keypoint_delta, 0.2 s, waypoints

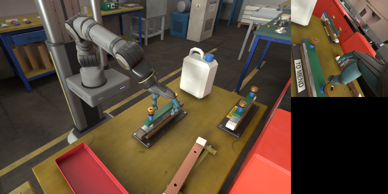R 63 374 435, 0 100 0, 97 0 -24, 46, tips 17 12 104, 20 71 105, 6 70 105. Base. Camera 497, 0 59 81, 100 0 0

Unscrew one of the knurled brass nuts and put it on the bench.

R487500506490500502511501496t495489500i500500500m500500501 B500500500
